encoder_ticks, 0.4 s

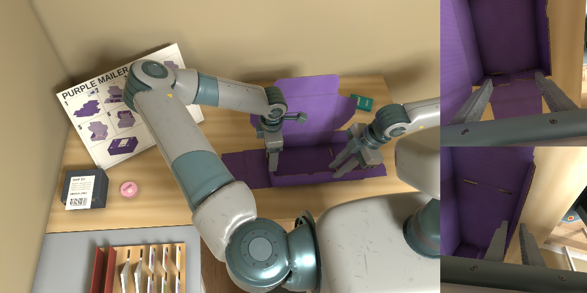R joints 81 41 -105 128 -110 57 -7, 439 -78 81, 0 36 -93, -99 -12 -5, 24. L joints 96 30 -120 115 84 -60 -5, 510 118 85, -1 -6 -100, -100 -1 1, 86. Torso joints 755. Base. Camera -111 297 1081, 56 -2 -83, -8 -100 -3
2964,2517,848,3509,798,2694,1971,24,3144,2393,684,3361,3007,1366,1996,86,755,0,0,2048

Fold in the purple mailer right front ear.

3010,2596,787,3567,801,2740,1797,0,3138,2391,685,3349,3016,1369,1981,87,753,0,0,2048
